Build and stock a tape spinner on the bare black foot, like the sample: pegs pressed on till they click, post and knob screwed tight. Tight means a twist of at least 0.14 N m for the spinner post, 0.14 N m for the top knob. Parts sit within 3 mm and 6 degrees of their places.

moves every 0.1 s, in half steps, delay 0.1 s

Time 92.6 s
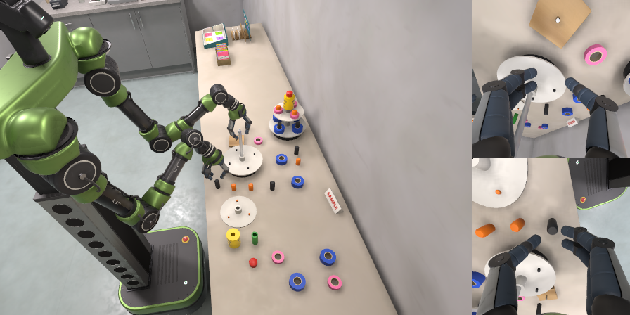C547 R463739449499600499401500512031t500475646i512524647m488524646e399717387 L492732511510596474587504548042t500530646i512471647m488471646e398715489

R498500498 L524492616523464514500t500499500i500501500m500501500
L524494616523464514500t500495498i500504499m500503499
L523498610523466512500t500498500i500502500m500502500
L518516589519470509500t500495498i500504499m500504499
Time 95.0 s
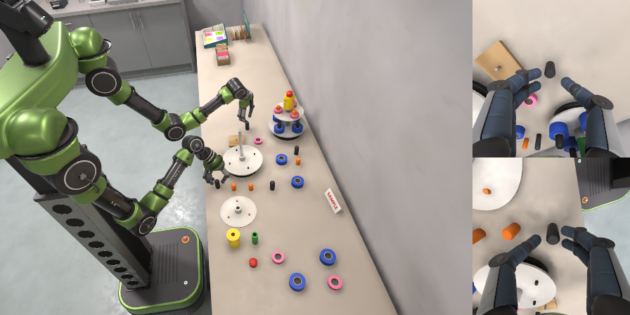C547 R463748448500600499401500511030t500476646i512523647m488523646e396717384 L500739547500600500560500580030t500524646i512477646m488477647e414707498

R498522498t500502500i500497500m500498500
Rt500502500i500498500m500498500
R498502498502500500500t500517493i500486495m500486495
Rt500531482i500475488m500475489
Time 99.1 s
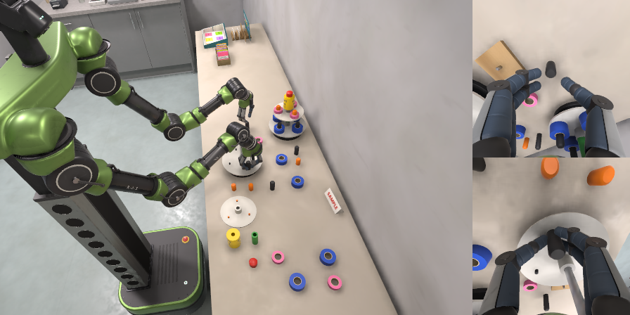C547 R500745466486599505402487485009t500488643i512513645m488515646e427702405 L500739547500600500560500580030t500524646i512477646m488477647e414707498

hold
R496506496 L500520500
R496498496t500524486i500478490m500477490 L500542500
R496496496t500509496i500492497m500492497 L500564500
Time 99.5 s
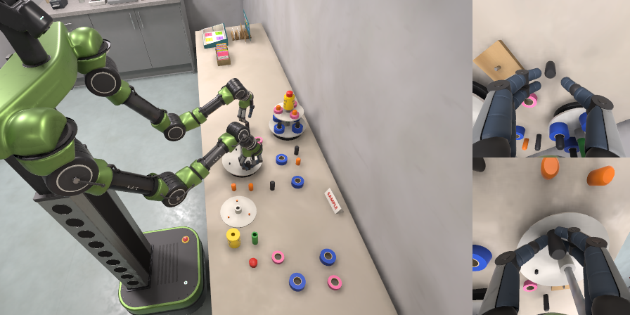C547 R500745466485599505402486485009t500488642i512514646m488516646e427702405 L500741547500600500560500580030t500524646i512477646m488477647e414707498

Rt500499500i500501500m500501500 L500566498t500495500i500504500m500505500
Rt500498500i500502500m500502500 L498554498t500489500i500511500m500511500
R496494496t500497500i500502500m500502500 L498538498t500490496i500507498m500508497
R498474498t500497500i500503500m500503500 L498520498t500497500i500502500m500503500
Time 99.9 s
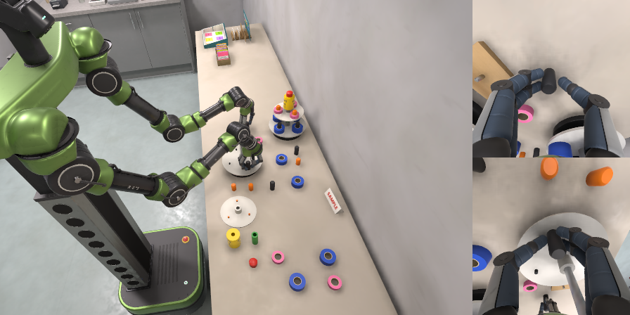C547 R500744466485599504402486485015t500486643i512516646m488519646e426702405 L500752548500600500560500580017t500517646i512482647m488483647e412708497

R498448498t500493502i500507500m500504500 Lt500496499i500503499m500503499
R501430492t500492502m500504500 Lt500481492i500515495m500515495
R501430488500502500500t500494502 Lt500468481i500526488m500526488
R501452488m500501500 Lt500465476i500530484m500530484
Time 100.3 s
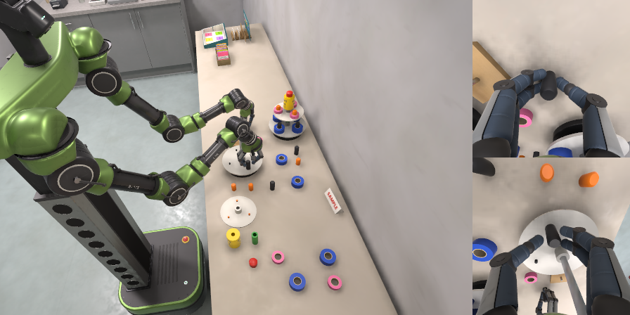C547 R500736465486599505402486485027t500478644i512522646m488523646e427701405 L500754548500600500560500580011t500514644i512484646m488486646e411708497

R501476492t500498501 Lt500467478i500530484
Lt500468479i500531484m500530484
Lt500469480
hold
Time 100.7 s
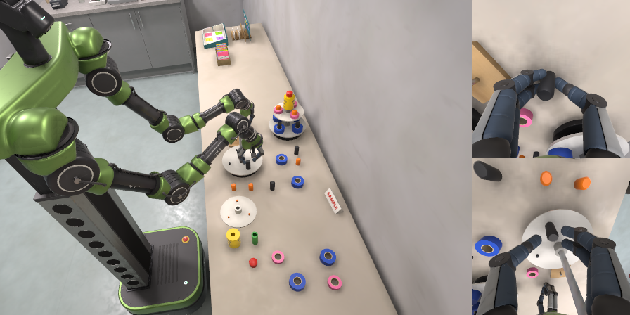C547 R501731464485599505402486486030t500476645i512523646m488523646e428700406 L500754548500600500560500580009t500512643i512484646m488486646e411708497

R499498492 L496494498
R506498466500504500500 L496470496
R516496435498510498500t500495500i500505500m500505500 L493446487
R526498404498514498500t500487500i500513500m500513500 L480432463
R532502386498516496500t500483500i500517500m500517500 L466434436
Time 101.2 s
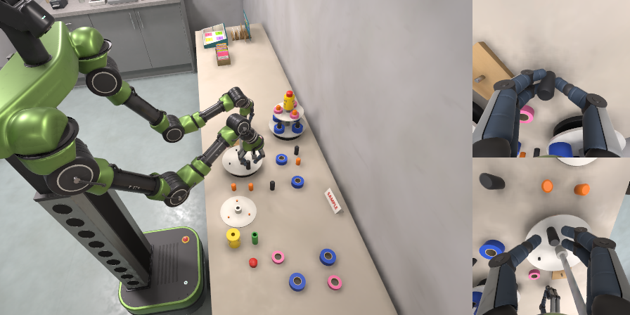C547 R502731459486599504402486489032t500475645i512524646m488524646e428702403 L500750547500600500560500580009t500512643i512484646m488486646e411708497

R532504376498518496500 L450448408
R532504374496520496500 L443460392
R534504374496520496500t500497500 L438470384498500500500
R534504376496520496500 L436474381
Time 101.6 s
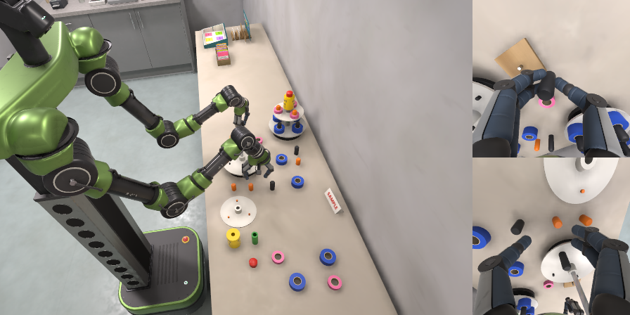C547 R508732438488599505401488500064t500459645i512540646m488540646e427706394 L493740533501600500560499580009t500512643i512484646m488486646e404712491

R534506376496518498500 L436476381
R534506376496518498500 L436474381
R534506376496518496500 L442474380
R534506376496520496500 L450474376496500500500
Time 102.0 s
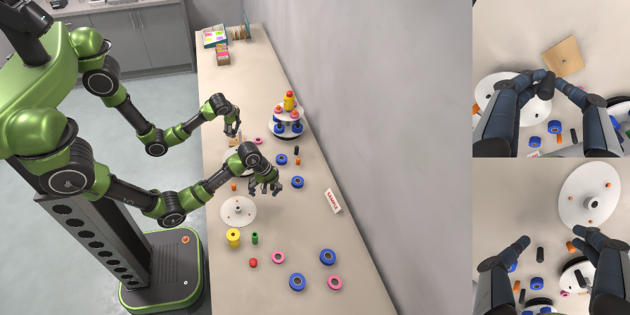C547 R515733416491599504401490512066t500458646i512541646m488541646e428708386 L481736512501600500560499580009t500512643i512484646m488486646e393717483

R534504376496520496500 L469474372
R534504376496520496500 L487476371t500469481i500532483m500530483
R536504376496518496500 L506482378
R536506376496518496500 L515492395
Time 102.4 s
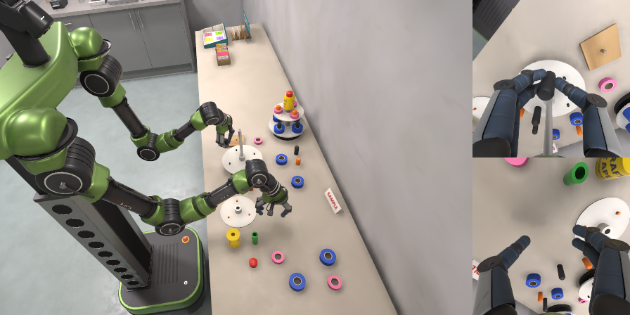C547 R521734394493600503403493524066t500458646i512541646m488541646e429708379 L475731490502600499560500580009t500512643i512484646m488486646e388718478

R534506376496518496500 L515504425
R534504378496520496500 L509514455
R532504378496520496500 L503514480
R532504378496520496500 L498508494498500500500
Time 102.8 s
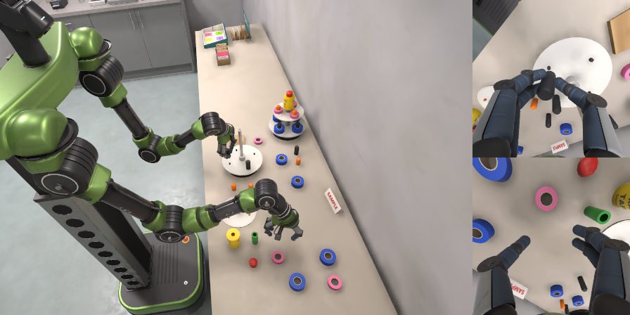C547 R528735371496600502406495535066t500458646i512541646m488541646e432707372 L477731475501600499560500580009t500512643i512484646m488486646e391717475

R532506378496518496500 L498502500
R532512382496518496500
R529526400496518496500
R521540421498516496500
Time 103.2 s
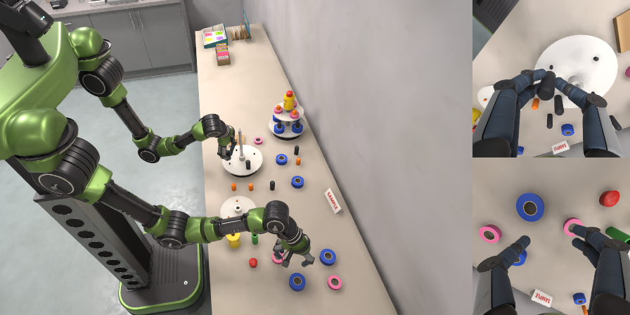C547 R534737349498600501411498546066t500458646i512541646m488541646e437704364 L477732474501600498560501580009t500512643i512484646m488486646e391717475

R511544453498510496500 Lt500470482
R503538478498506498500
R498522496
R498508502
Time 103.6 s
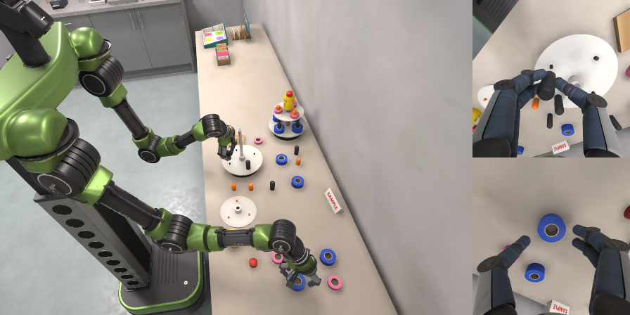C547 R537744338500600501415499553066t500458646i512541646m488541646e438703361 L478732474501600498560501580009t500512643i512484646m488486646e391717475

hold
hold
hold
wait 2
R498496504 L498500504
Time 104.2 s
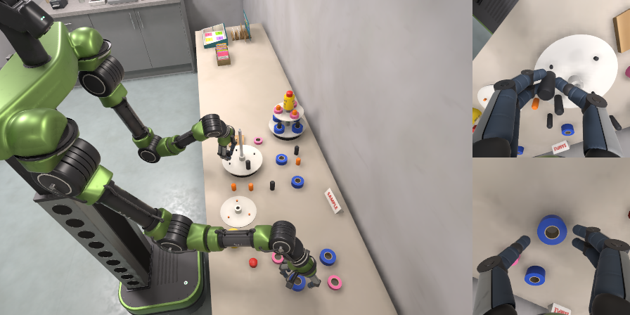C547 R538746338500600500415500553066t500458646i512541646m488541646e438703361 L477732474501600498560501580009t500512643i512484646m488486646e391717475

hold
hold
hold
hold
L496516504496500502500t500470483i500532482m500531483
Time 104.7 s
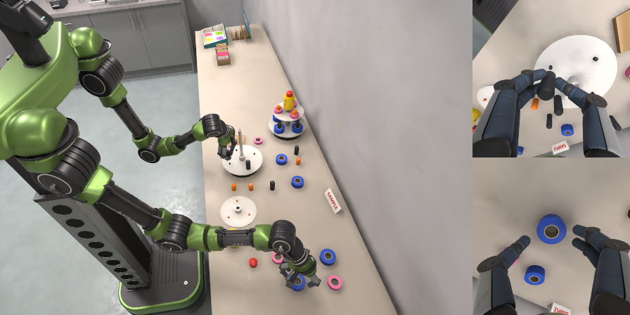C547 R538745339500600500415500553066t500458646i512541646m488541646e438703361 L477732474501600498560501580009t500512643i512484646m488486646e391717475

L496532506494500502500
L495544508494500502500
L498542506
L500540504
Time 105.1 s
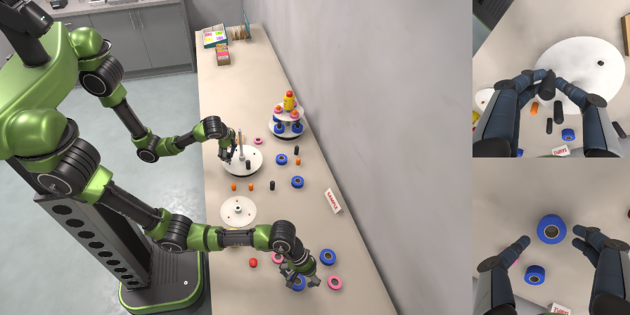C547 R538745339500600500415500553066t500458646i512541646m488541646e438703361 L477738475500600495560504580010t500513643i512485646m488487646e389718476

L500538502
L500536500
L498532500
R498500502 L498532502t500466478i500528486m500528486
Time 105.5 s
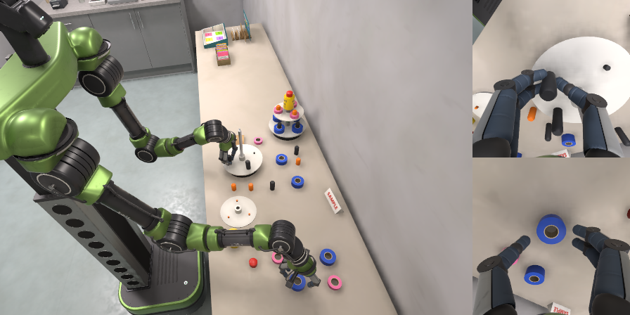C547 R537745338500600500415500553066t500458646i512541646m488541646e438703361 L478743475501600495560504580009t500513643i512485645m488487645e387718476

hold
hold
hold
hold
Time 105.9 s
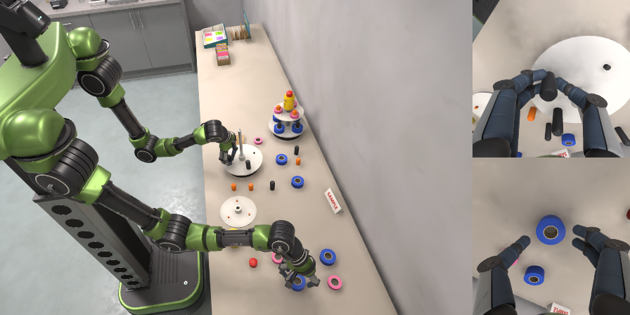C547 R537745338500600500415500553066t500458646i512541646m488541646e438703361 L478743475501600494560504580009t500512643i512485645m488487645e387718476

L494510500
L494490500
L494468500
L494448500
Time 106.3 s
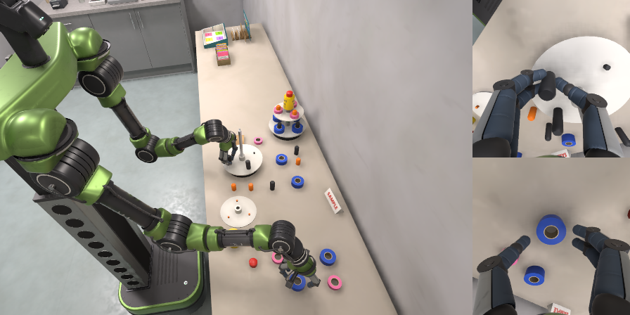C547 R538746339500600500415500553066t500458646i512541646m488541646e438703361 L478742475500600494560505580009t500512643i512484645m488486646e388718476

L494442498
L496450498t500468479i500530485m500529484
L498470500
hold
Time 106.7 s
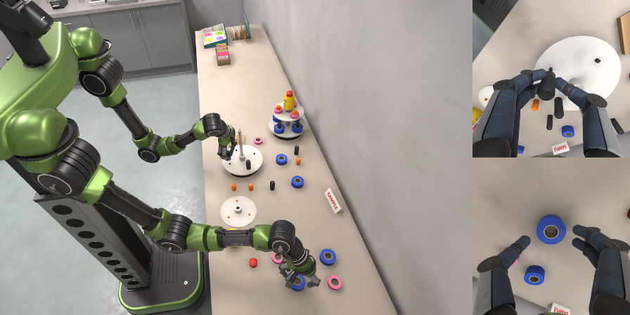C547 R537745339500600500415500553066t500458646i512541646m488541646e438703361 L477733475500600495560504580009t500512643i512484645m488486646e390717476

hold
hold
hold
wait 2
L496516500502500500500
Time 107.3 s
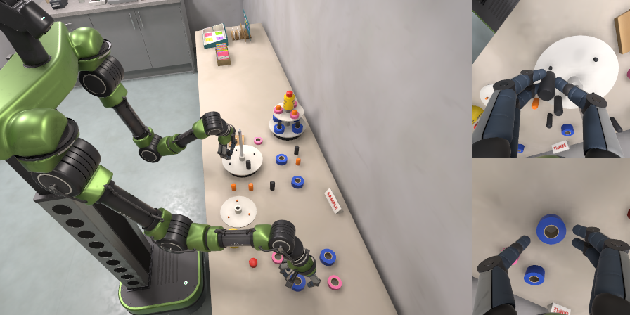C547 R537745339500600500415500553066t500458646i512541646m488541646e438703361 L477732475500600495560504580009t500512643i512484645m488486646e391717475

L496534498504500498500
L498544498
L498542500
L500540502
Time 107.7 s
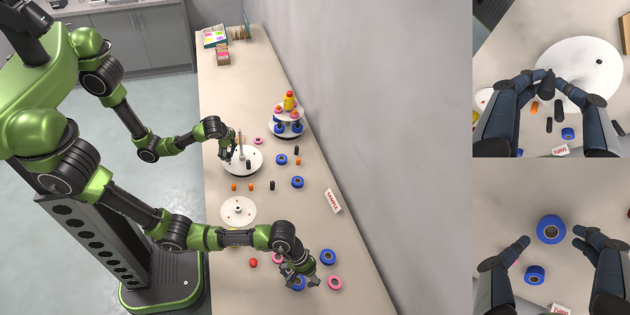C547 R537745339500600500415500553066t500458646i512541646m488541646e438703361 L477737474501600497560502580009t500512643i512484645m488486646e389718476

L500538502
L500536502
L498532502
L498526502
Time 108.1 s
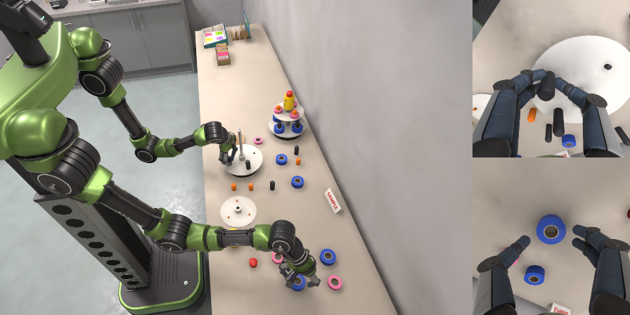C547 R537745339500600500415500553066t500458646i512541646m488541646e438703361 L478743475501600497560502580009t500511642i512484645m488486646e387718476

hold
hold
R502522502 L496506502t500470481i500528487m500527486
R502544502t500504500i500496501m500496500 L496498500t500478488i500520492m500519491
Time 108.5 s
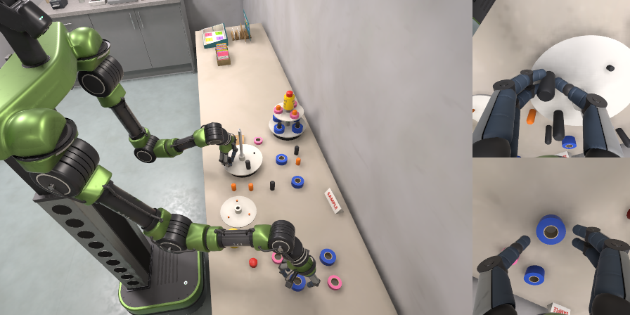C547 R537745339500600500415500553066t500458646i512541646m488541646e438703361 L478745475501600497560502580009t500511642i512484645m488486645e386718476

R502552502t500507500i500494501m500494500 L496496500t500492497i500507498m500507498
R500542502t500504500i500497500m500497500 L496496500t500501500i500499500m500499500
R498522502500498498500t500502500i500497500m500497500 Lt500502500i500498500m500498500
Rt500505500i500495500m500495500 L496496502t500502500i500497500m500498500
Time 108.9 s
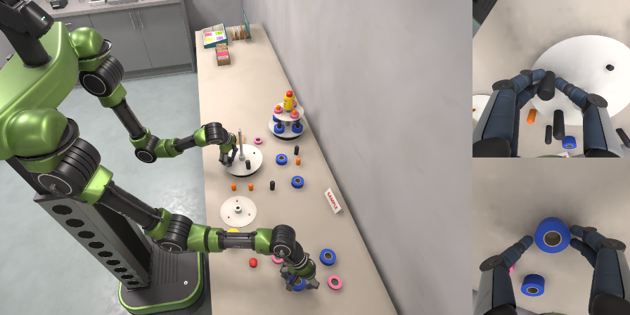C547 R538753339500600500415500553057t500463646i512537647m488537646e438703361 L478744474501600497560502580012t500513643i512483646m488485646e387718476

L498478502t500503500i500497500m500496500
R498498500t500505500i500495500m500495500 L498460502t500507501i500495500m500493500
Rt500503499i500497499m500498499 L498462500t500509501i500497500
Rt500507498i500494499m500495499 L498478500t500506502i500498501
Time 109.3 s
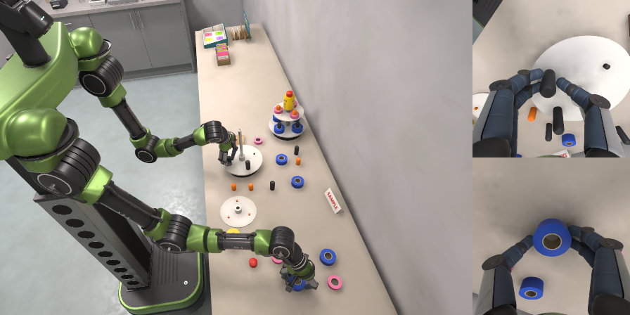C547 R538755339500600500415500552051t500466646i512534647m488533647e437703361 L478741475501600497560502580021t500518643i512479646m488481646e387718476

Rt500511497i500492498m500493498
Rm500493499 Lt500501501
Rt500511498i500490498m500491499
R498494502 L498496502
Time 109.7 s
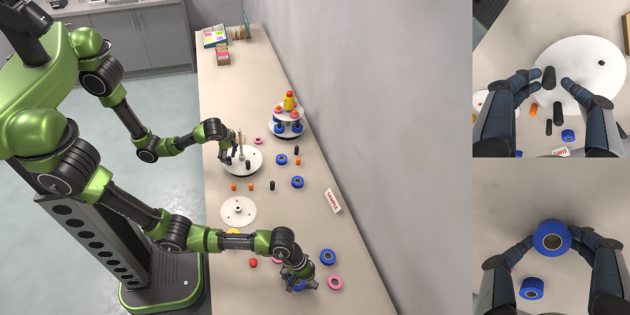C547 R538755339500600500415500552048t500467645i512533646m488533646e437703361 L478738474501600497560502580030t500524645i512477647m488477646e389718476

R496472504 L496474504500502500500
R493448512 L494450506
R486434533500494500500 L493432508
R474438558500488500500 L493428512
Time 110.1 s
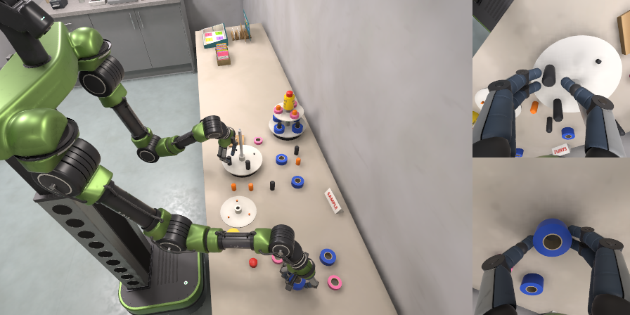C547 R538751339500600500415500552048t500467645i512533646m488532646e437704361 L477734475501600497561502580030t500524645i512477647m488477646e390717475

R462452586500482500500 L498434530
R455466607500480500500 L500448556502500502500
R450474619500478500500 L502464586
R448476621500476502500 L503478610502498500500
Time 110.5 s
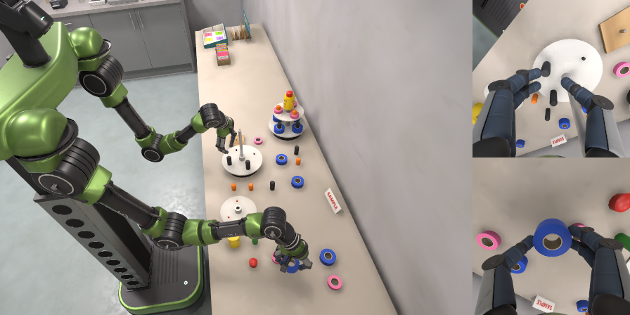C547 R532742353501600500410501544048t500467645i512533646m488532646e432707366 L477723479501600497561502579030t500524645i512477647m488477646e395716476

R448476621500476502500 L504484623502498500500
R448476621500476500500 L506488627504498500500
R450478621500476500500 L506492627504498500500
R448480619502476500500 L504500623
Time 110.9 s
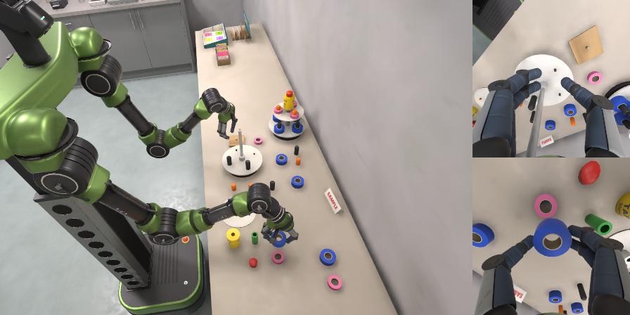C547 R523738375501600499405501530048t500467645i512533646m488532646e425711373 L478719500500600498560502580030t500524645i512477647m488477646e399715481

R450478619502476502500 L503516604502498500500
R448478619502476502500 L503530582502498500500
R450476619500476500500 L501538550
R448478619500476500500 L498536524
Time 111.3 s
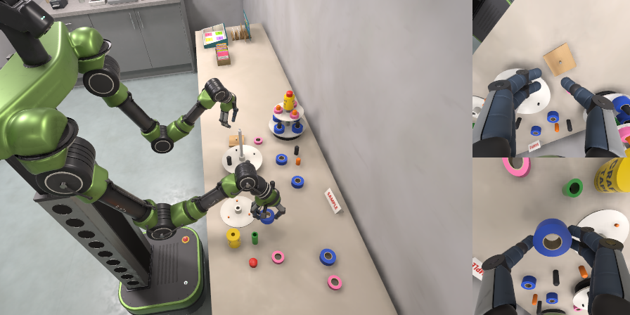C547 R515734396500600500401500516048t500467645i512533646m488532646e420712378 L479722520499600499559501581030t500524645i512477647m488477646e400714487

R448478617502478500500 L498522506
R448478617502478502500
R450478617502476500500 L498500498
R450478619500476500500
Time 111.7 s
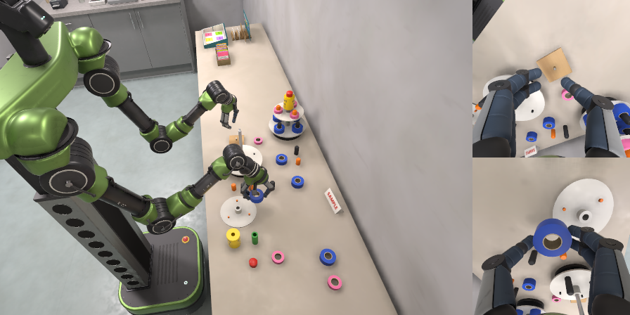C547 R505730418500600500400500502048t500467645i512533646m488532646e417712385 L479727523499600499559501581030t500524645i512477647m488477646e398715487

R450476619500476500500
R448476619502476500500
R448478617502476502500
R448480615502476502500
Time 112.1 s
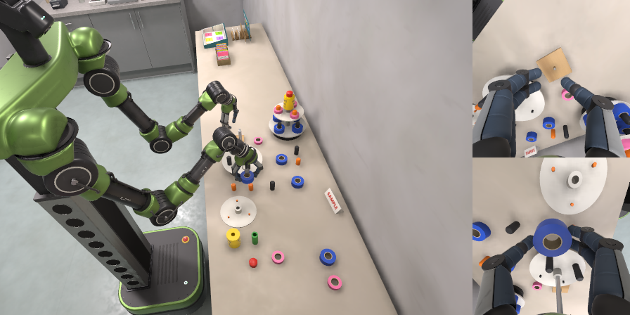C547 R497726440501600499401501486048t500467645i512533646m488532646e417711392 L479727523499600499559501581030t500524645i512477647m488477646e398715487

R455484607502478500500
R460492592502480500500
R472504564500486500500
R482514537500490500500
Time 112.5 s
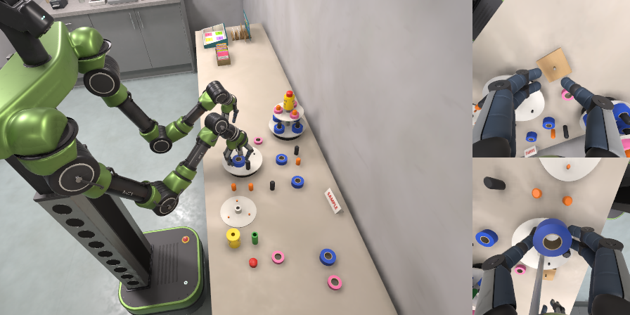C547 R489724459500600500404500473048t500467645i512533646m488532646e417708401 L479727523499600499559501581030t500524645i512477647m488477646e398715487

R491514515
hold
R498500498502500500500
hold
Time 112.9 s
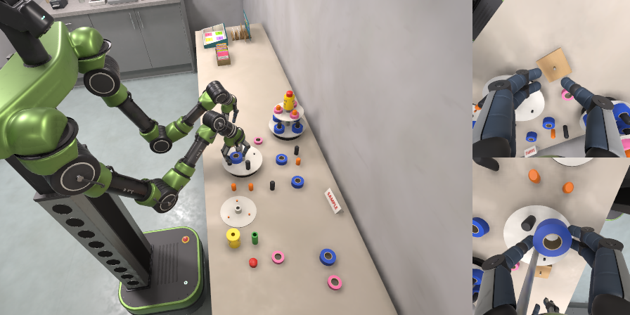C547 R486726465500600499405500468048t500467645i512533646m488532646e416708402 L479727523499600499559501581030t500524645i512477647m488477646e398715487

hold
hold
hold
R498498496 L498498496502500500500
R498498494
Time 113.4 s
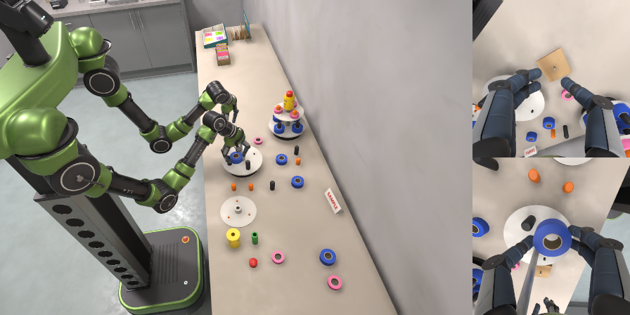C547 R486726465500600500405500469048t500467645i512533646m488532646e416708402 L479727523499600499559501581030t500524645i512477647m488477646e398715487

hold
L500496496
hold
hold
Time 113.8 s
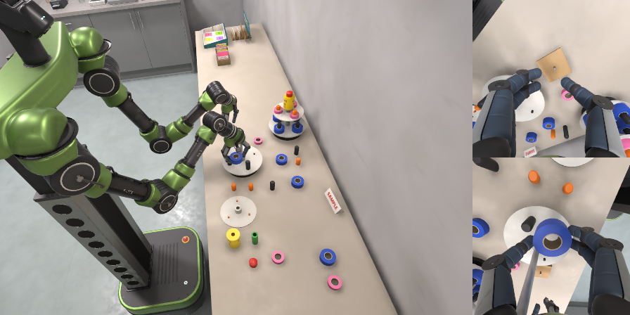C547 R486726464500600500405500469048t500467645i512533646m488532646e416708402 L480727523499600500559500581030t500524645i512477647m488477646e398715487

L498498498
R512500501
R534502504
R554504508502500502500
R562506508
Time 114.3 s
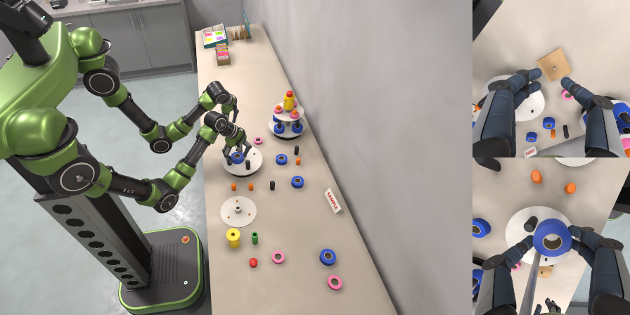C547 R489726465500600500405500469048t500467645i512533646m488532646e418707403 L480726523499600500559500581030t500524645i512477647m488477646e398715487

R554510506502500502500
R534520504
R514530499502500500500
R502534498
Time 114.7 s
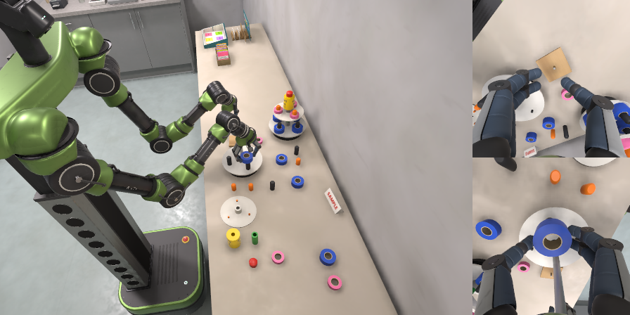C547 R499729466498600501405498468048t500467645i512533646m488532646e424703405 L480727523499600500559500581030t500524645i512477647m488477646e398715487

R498544498
R498556498
R498560498
R498552496
